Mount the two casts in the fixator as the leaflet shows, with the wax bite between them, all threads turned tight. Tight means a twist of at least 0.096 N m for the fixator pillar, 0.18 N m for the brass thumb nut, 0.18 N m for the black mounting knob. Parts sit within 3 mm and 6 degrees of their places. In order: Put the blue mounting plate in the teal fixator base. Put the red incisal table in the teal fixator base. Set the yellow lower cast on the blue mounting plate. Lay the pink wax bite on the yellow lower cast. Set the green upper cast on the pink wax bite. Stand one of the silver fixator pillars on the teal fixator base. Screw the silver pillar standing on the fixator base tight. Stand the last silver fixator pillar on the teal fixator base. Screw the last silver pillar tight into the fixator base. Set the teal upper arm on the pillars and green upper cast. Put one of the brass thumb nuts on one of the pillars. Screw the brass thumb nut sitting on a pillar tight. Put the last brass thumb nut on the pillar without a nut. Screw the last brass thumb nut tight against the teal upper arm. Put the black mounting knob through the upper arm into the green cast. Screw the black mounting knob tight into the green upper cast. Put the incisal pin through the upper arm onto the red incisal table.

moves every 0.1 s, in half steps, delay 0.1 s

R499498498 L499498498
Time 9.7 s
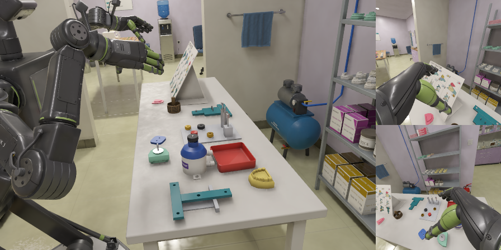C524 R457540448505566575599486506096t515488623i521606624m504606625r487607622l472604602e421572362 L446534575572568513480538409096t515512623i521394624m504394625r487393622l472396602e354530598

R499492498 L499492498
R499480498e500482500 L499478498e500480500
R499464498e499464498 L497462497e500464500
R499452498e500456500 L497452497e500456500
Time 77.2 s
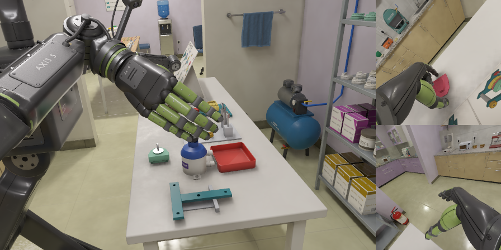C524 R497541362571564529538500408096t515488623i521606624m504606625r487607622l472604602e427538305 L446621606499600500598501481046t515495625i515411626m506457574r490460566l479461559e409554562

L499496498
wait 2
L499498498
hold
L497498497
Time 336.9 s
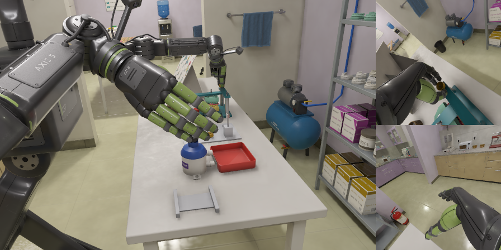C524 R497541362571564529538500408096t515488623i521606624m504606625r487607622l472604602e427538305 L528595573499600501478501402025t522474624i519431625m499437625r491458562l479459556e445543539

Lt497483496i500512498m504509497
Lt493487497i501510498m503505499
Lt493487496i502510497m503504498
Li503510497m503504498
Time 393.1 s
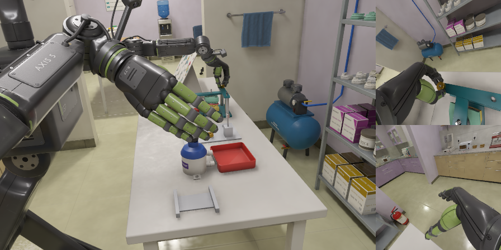C524 R497541362571564529538500408096t515488623i521606624m504606625r487607622l472604602e427538305 L527596574499600501428500431017t517471624i524439625m507440625r490457556l478458551e433545551

hold
hold
hold
hold
L498494501500512500500
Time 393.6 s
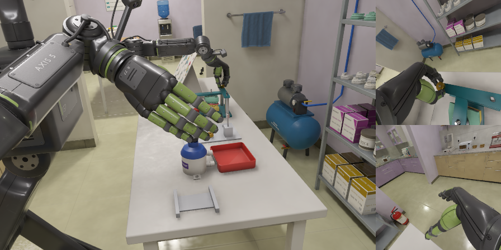C524 R497541362571564529538500408096t515488623i521606624m504606625r487607622l472604602e427538305 L528596573499600501428500431016t516470624i524439625m504440625r490457556l478458551e433545551

L498494501500518500500
L496494501502514499500
hold
L497494503500502500500t495468486
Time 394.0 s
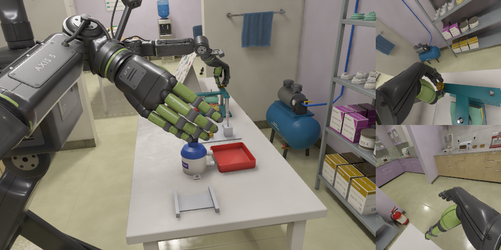C524 R497541362571564529538500408096t515488623i521606624m504606625r487607622l472604602e427538305 L528596573500600502422501437016t516470624i524439625m504440625r490457556l478458551e432545552

hold
hold
L497494503500506500500
L497494503500510500500t494468486
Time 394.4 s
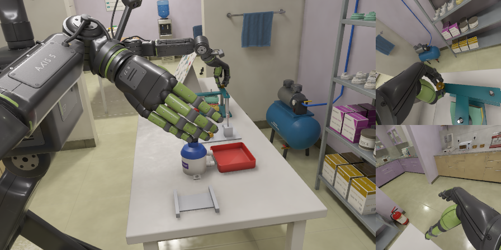C524 R497541362571564529538500408096t515488623i521606624m504606625r487607622l472604602e427538305 L528596573499600501422500438016t516470624i524439625m504440625r490457556l478458551e432545552

hold
hold
L497498500500500500500
Lt493468486
hold
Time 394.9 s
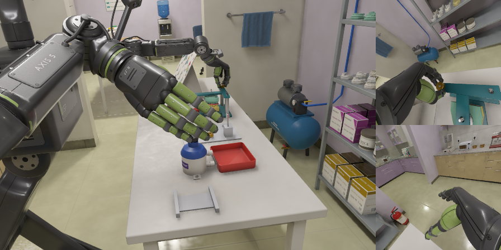C524 R497541362571564529538500408096t515488623i521606624m504606625r487607622l472604602e427538305 L528596573499600501420500440016t516470624i524439625m504440625r490457556l478458551e431545552

hold
Lt494472488i498513495m502515492
Lt496488496i499506498m501506497
Lt500501500i500499500m499500500
Lt500503500i499497500m498498500
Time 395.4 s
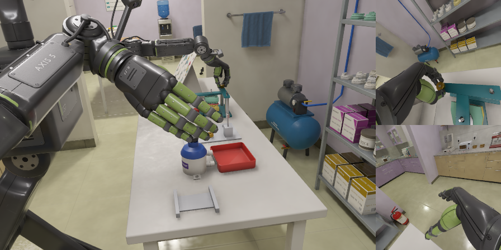C524 R497541362571564529538500408096t515488623i521606624m504606625r487607622l472604602e427538305 L528596573499600501420500440017t516471624i525438625m505439625r490457556l478458551e431545552

Lt499504500i499496500m499496500
Lt498508500i500490500m500488500r500502503l500501503
Li500491500m502489500r500503504
Lt499503500i500495500m502493500r500502506l501502506
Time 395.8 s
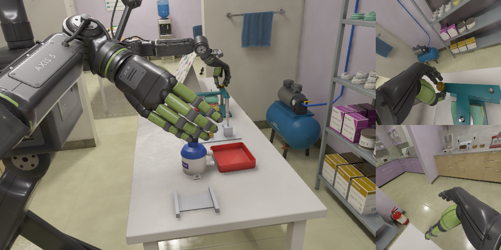C524 R497541362571564529538500408096t515488623i521606624m504606625r487607622l472604602e427538305 L527596573499600501420500440032t516478624i524431625m503431625r490458558l478459552e431545552

Lm502499500
Lr500500502l500500503
Lr500500502l500500502
Lr500500502l500500502
Lr500500502
L499496498t500501500i499499500m500499500r500500502
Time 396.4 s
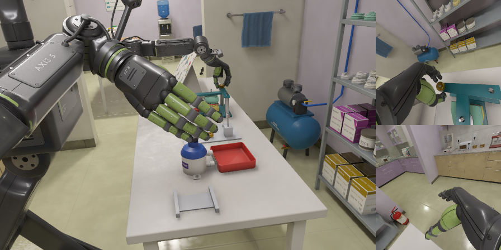C524 R497541362571564529538500408096t515488623i521606624m504606625r487607622l472604602e427538305 L527596573499600501420500440036t515479624i524428625m506428625r490460564l478461559e431546552

L497478500500502500500
L496456501500502497500
L491446482505500491500
L483446457511496481500
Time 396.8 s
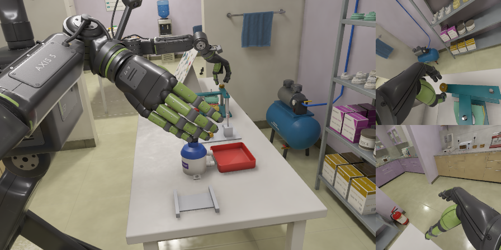C524 R497541362571564529538500408096t515488623i521606624m504606625r487607622l472604602e427538305 L527591573501600502419502441038t515480624i523427625m506427625r490460566l478461559e431544552

L476466432513494474500
L472486414512494470500
L472500407511496468500
L473502406508496465500e478514510
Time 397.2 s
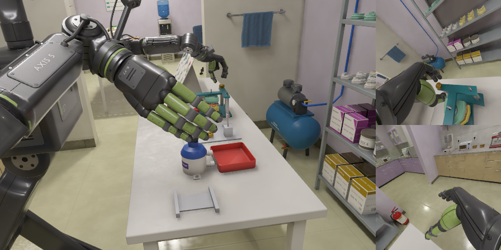C524 R496541362571564529538500408096t515488623i521606624m504606625r487607622l472604602e427538305 L523584558521597512424524439038t515480624i523427625m506427625r490460566l478461559e421544558

L473504409505496465500e488516504
L471506410502496468500e497522500
L474508410498496476500e514522492
L477510414495498484500e526520484
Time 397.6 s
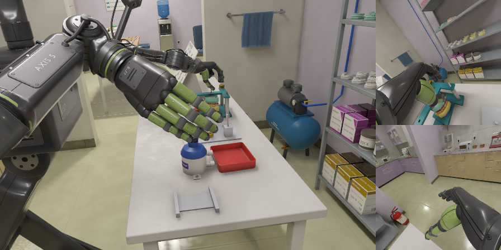C524 R497541362571564529538500408096t515488623i521606624m504606625r487607622l472604602e427538305 L518586537544588516435544438038t515480624i523427625m506427625r490460566l478461559e418548560

L478514415488498502500e537514478
L481518415483496521500e550506470
L483522419484496531500e558500464
L485528420485498533500e559502458
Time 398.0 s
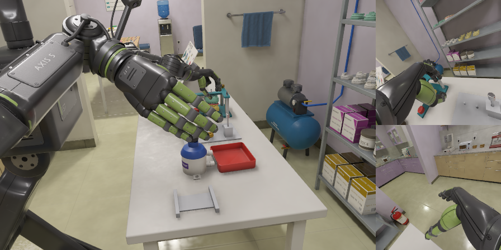C524 R497541362571564529538500408096t515488623i521606624m504606625r487607622l472604602e427538305 L514589518539592509435535433038t515480624i523427625m506427625r490460566l478461559e425551555

L485534420486496534500e557506456
L484536423489496534500
L485542427494496533500
L486548432495494532500
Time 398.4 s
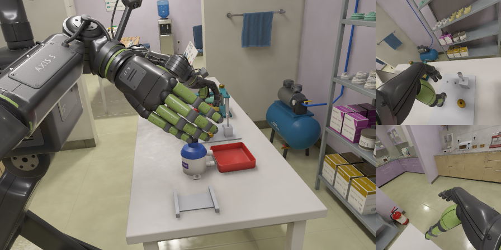C524 R497541361571564529538500408096t515488623i521606624m504606625r487607622l472604602e427538305 L510598500514599502431511429038t515480624i523427625m506427625r490460566l478461559e438552545

L491550453498496522500
L496548483
L497532500500500503500
hold
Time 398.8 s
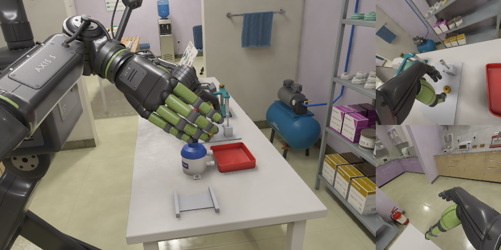C524 R497541361571564529538500408096t515488623i521606624m504606625r487607622l472604602e427538305 L508609492500600501432501427038t515480624i523427625m506427625r490460566l478461559e445557536

hold
hold
hold
hold
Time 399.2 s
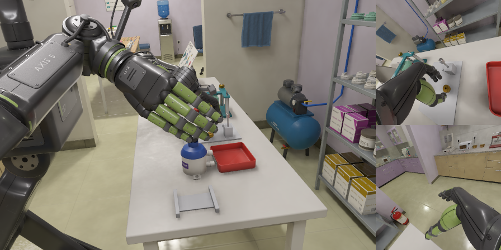C524 R497541361571564529538500408096t515488623i521606624m504606625r487607622l472604602e427538305 L508609492500600500432500427038t515480624i523427625m506427625r490460566l478461559e445558536

L500498503
L499500506
hold
hold
hold
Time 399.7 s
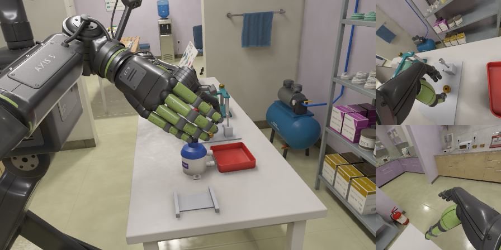C524 R497541361571564529538500408096t515488623i521606624m504606625r487607622l472604602e427538305 L508610493500600500432500427038t515480624i523427625m506427625r490460566l478461559e445558536

L498510501
L497522503499498498500
L495532504e497510500
L495538504
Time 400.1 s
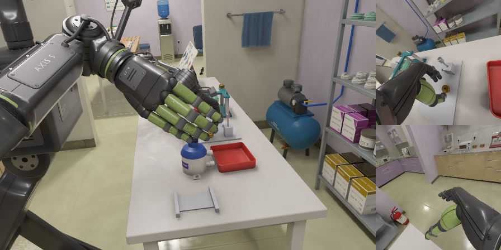C524 R497541361571564529538500408096t515488623i521606624m504606625r487607622l472604602e427538305 L508612493500600500432500426038t515480624i523427625m506427625r490460566l478461559e445560536

L497534503
L497526500
L497514500
hold
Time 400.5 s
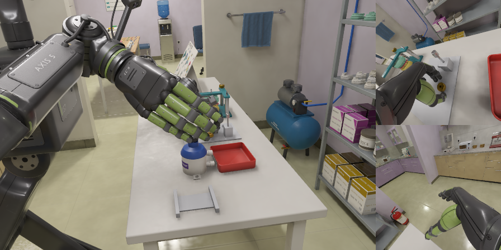C524 R497541361571564529538500408096t515488623i521606624m504606625r487607622l472604602e427538305 L507620493501600500432500426038t515480624i523427625m506427625r490460566l478461559e444562536

hold
Lt500496500i500505500m500505500
hold
Lt500496500i500505500m500505500
Lt500497500i500505500m500505500
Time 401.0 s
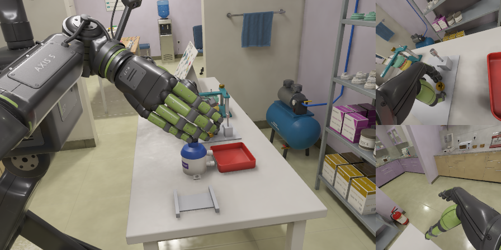C524 R497541361571564529538500408096t515488623i521606624m504606625r487607622l472604602e427538305 L507620493501600500432500426032t515477624i523431625m506430625r490460566l478461559e444563536

Lt500497500i500505500m500505500
Lt500497500i500505500m500505500
Lt500497500i500505500m500505500
Lt500497500i500505500m500505500
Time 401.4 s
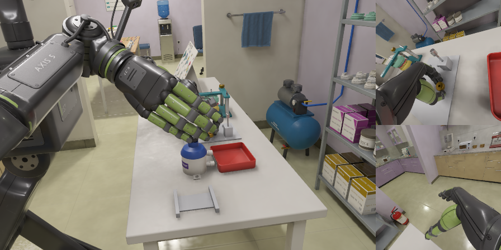C524 R497541361571564529538500408096t515488623i521606624m504606625r487607622l472604602e427538305 L507620493501600500432500426022t515474624i523436625m506436625r490460566l478461559e444563536

Lt499500500i500501500m500501500
Lt500494499i500502499m500502499r500500499
Lt501488497i499504498m500504497r500500497l501500498
Lt502485496i499506498m500506497
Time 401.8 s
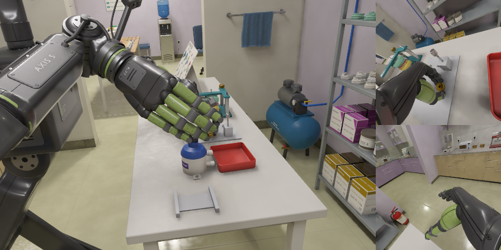C524 R497541361571564529538500408096t515488623i521606624m504606625r487607622l472604602e427538305 L507620493501600500432500426021t515474624i524439626m506438626r490460566l478461559e444563536

Lr500500497l501500497
Lt501486497i499507498m500507498r500500497
Li499508498l500500498
Lr500500497l500500498
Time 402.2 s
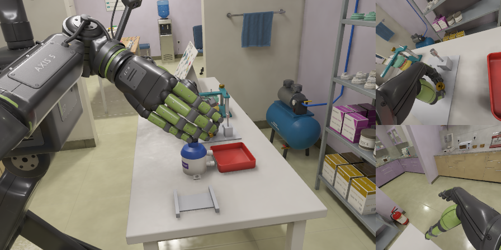C524 R497541361571564529538500408096t515488623i521606624m504606625r487607622l472604602e427538305 L507620493501600500432500426018t515472624i524439625m506438625r490460562l479461556e444563536

Lm500507497l500499498
L498496501t501486496r500499497l500499498
L498488501
L498474501r500499498l500499498
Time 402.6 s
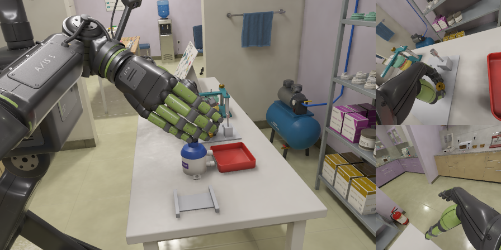C524 R497541361571564529538500408096t515488623i521606624m504606625r487607622l472604602e427538305 L507620493501600500432500426018t515472624i524439626m506439625r490460559l479460554e444563536

L498460504499500496500
L498448507500502490500
L498430514501506479500r499499499l500499499e486470527
L499416521503508469500e478464536
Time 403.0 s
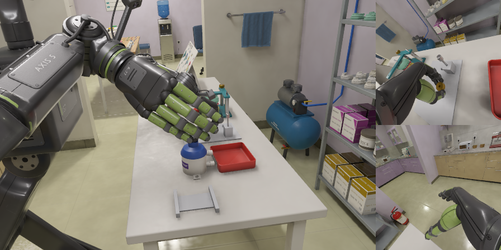C524 R497541361571564529538500408096t515488623i521606624m504606625r487607622l472604602e427538305 L508612493504600500432503427018t515472624i524439626m506439625r490459557l478459552e444560538

L501410527505508465500e472468538
L505410532508508465500r500498499e469472538
L512422547509508467500e463478537
L519436562512508470500e456482541
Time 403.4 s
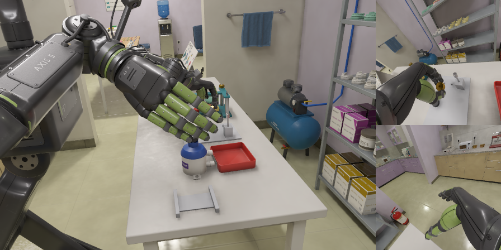C524 R496541361571564529538500408096t515488623i521606624m504606625r487607622l472604602e427538305 L510593499529596503431523432018t515472624i524439626m506439625r490458556l478458551e438552546

L526454574510508484500e456478538
L531472583508508504500e463476530
L536482589505506519500e473474521
L537490588501506530500
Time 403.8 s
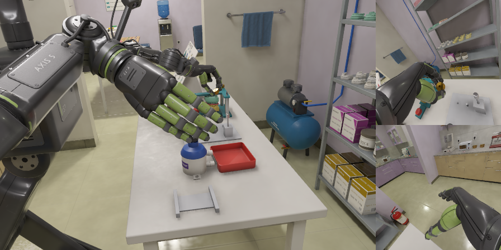C524 R496541361571564529538500408096t515488623i521606624m504606625r487607622l472604602e427538305 L516583515540592508430535438018t515472624i524439626m506439625r490457555l478458551e429548554

L540494588498508535500
L541496590495510535500
L539502587492510532500
L535510582491510530500
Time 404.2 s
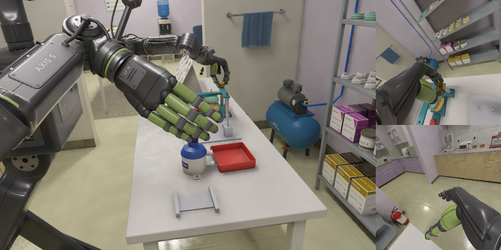C524 R497541361571564529538500408096t515488623i521606624m504606625r487607622l472604602e427538305 L525582535515599505420515442018t515472624i524439626m506439625r490457555l478458551e429543554

L520528551495506519500
L507540515498502507500
L498530501e503506497
hold
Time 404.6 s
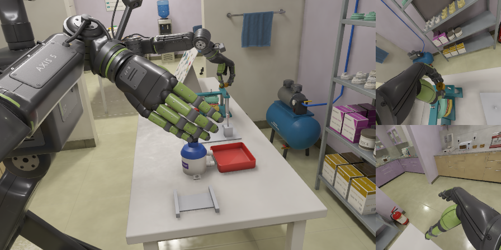C524 R497541362571564529538500408096t515488623i521606624m504606625r487607622l472604602e427538305 L530589546500600499416499446018t515472624i524439626m506439625r490457555l478458551e433544551

hold
hold
hold
hold
L497498497
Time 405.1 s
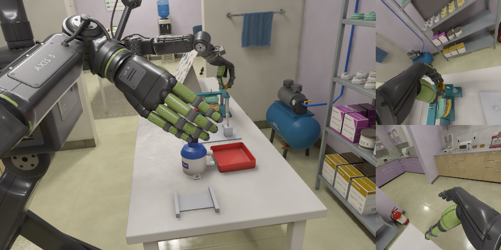C524 R497541362571564529538500408096t515488623i521606624m504606625r487607622l472604602e427538305 L529590546500600499416500446018t515472624i524439626m506439625r490457555l478458551e433543551

L497498497
hold
hold
L501498494502500499500
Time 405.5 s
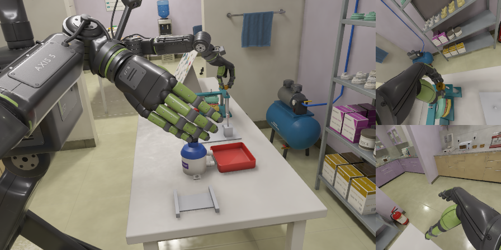C524 R497541362571564529538500408096t515488623i521606624m504606625r487607622l472604602e427538305 L529590546500600499416500446018t515472624i524439626m506439625r490457555l478458551e433543551

L504498489t502486496
hold
L499498498
hold
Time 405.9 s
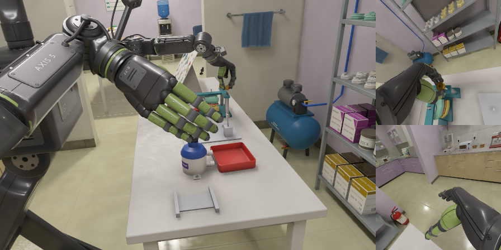C524 R497541361571564529538500408096t515488623i521606624m504606625r487607622l472604602e427538305 L530590544501600500416501446018t516472624i524439626m506439625r490457555l478458551e434544550

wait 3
L497500500
L497502500
L498506501500502497500
L498508501
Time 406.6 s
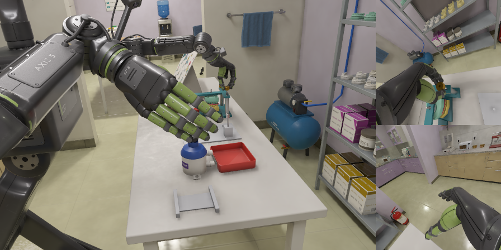C524 R497541362571564529538500408096t515488623i521606624m504606625r487607622l472604602e427538305 L530591544501600500416501446018t516472624i524439626m506439625r490457555l478458551e434544550

L498508501499500498500
L497508500
L497508500
L499508498
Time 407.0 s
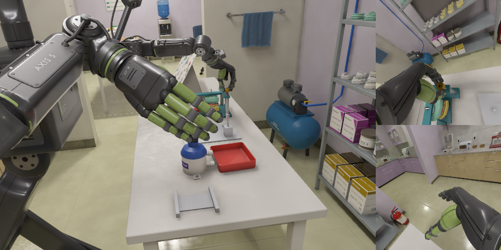C524 R497541362571564529538500408096t515488623i521606624m504606625r487607622l472604602e427538305 L530593545502600500416501446018t516472624i524439626m506439625r490457555l478458551e433545550

L499508498
L497508500
L498506501
L498504501
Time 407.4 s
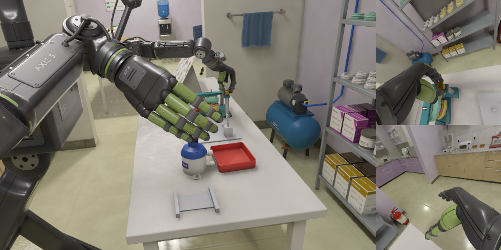C524 R497541362571564529538500408096t515488623i521606624m504606625r487607622l472604602e427538305 L530595544502600500416501446018t516472624i524439626m506439625r490457555l478458551e433546550

hold
L498498501
hold
hold
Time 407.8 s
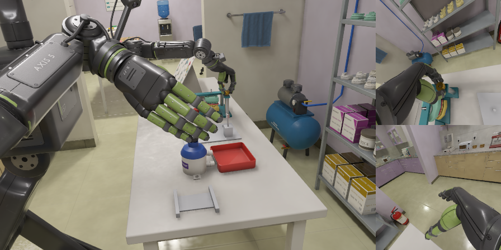C524 R496541361571564529538500408096t515488623i521606624m504606625r487607622l472604602e427538305 L530596544502600500416501446018t516472624i524439626m506439625r490457555l478458551e433546550

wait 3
Lt501485496i498508497m500507497
Lt500497499i501501499m499500499r500500501l500500501
Lt500505500i503496500m498496500r500501502l500501502
Lt502504500i502496500m497497500r500501503
Lt504503500i498496500m496499500l501501502
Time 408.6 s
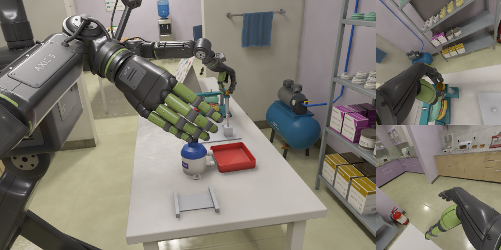C524 R497541362571564529538500408096t515488623i521606624m504606625r487607622l472604602e427538305 L530596545502600500416501446023t516475624i526437625m505437625r490457557l478458552e433546550

Lt506500500i495497500m495502500r500500502
Lt505499500i495497500m496503500l501500501
Lt503496500i497500500m498504500r500500501l500500501
Lt499491499i498505499m501506499l500500501
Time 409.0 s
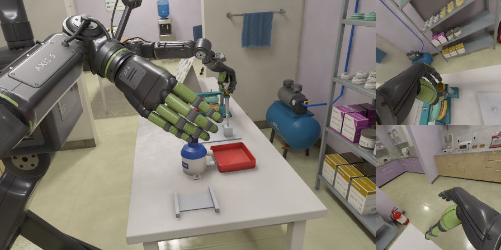C524 R497541362571564529538500408096t515488623i521606624m504606625r487607622l472604602e427538305 L530596545502600500416501446025t522476624i521433625m499438625r490458559l478459554e433546550

Lt497485497i498511498m504509498r500500501l500500501
Lt496483496i499512498m504509497
Lt493487497i500511498m503505498
Lt493486496i501511497
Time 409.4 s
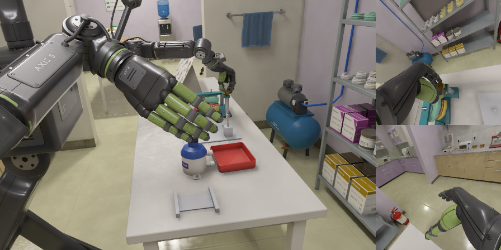C524 R497541361571564529538500408096t515488623i521606624m504606625r487607622l472604602e427538305 L530596545502600500416501446016t522472624i519438625m502443625r490458560l478459555e433546550

Lt493485496i502511497m503504498
L497498500t494485495i502511497m504504497l500500501
Lt495484495i502511497m504505497r500500501
Lt496483495i502512497m504506497
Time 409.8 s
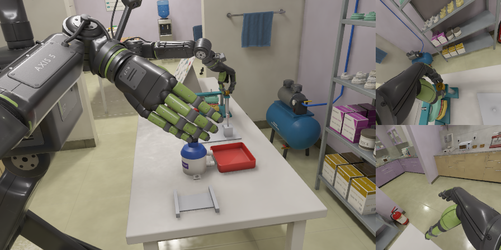C524 R497541361571564529538500408096t515488623i521606624m504606625r487607622l472604602e427538305 L530596544502600500416501446018t515472624i523440626m506439626r490458560l478459555e433546550

Lt497482495m503506497
Li499511497
Li498510497
Lt500501500i503499500m500498499
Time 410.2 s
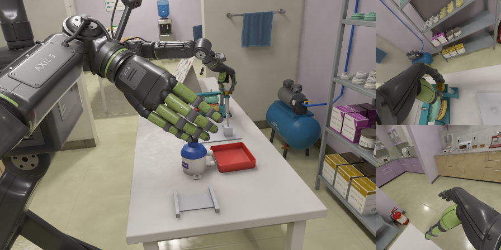C524 R497541361571564529538500408096t515488623i521606624m504606625r487607622l472604602e427538305 L530596544502600500416501446016t508471624i527444625m512437626r490458561l478459556e433546550

Lt500504500i505497500m501495499l501500500
Lt501504500i504496500m500496499
Lt504504500i499495500m496498500
Lt510502500i493493500m491502500
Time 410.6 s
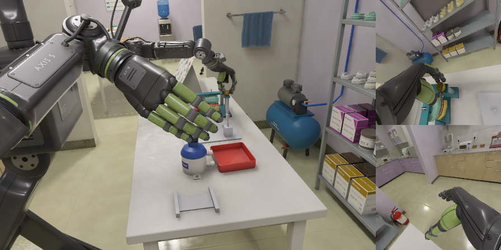C524 R497541362571564529538500408096t515488623i521606624m504606625r487607622l472604602e427538305 L530596545502600500416501446023t509475624i532441625m512433625r490458561l479459556e433546550

Lt513500500i490493500m489506500
Lt510498500i491496500m492507500
Lt504493500i495502500m497507500
Lt499487498i497508499m502508499
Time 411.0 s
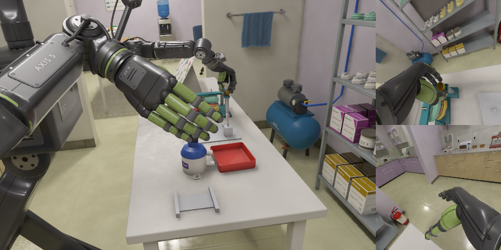C524 R497541362571564529538500408096t515488623i521606624m504606625r487607622l472604602e427538305 L530596545502600500416501446024t522475624i521434625m500439625r490458561l479459556e433546550

Lt497483497i499512498m504510498
Lt494486497i500511497m503506498
Lt494487496m503505497
Lt494486496i501510497
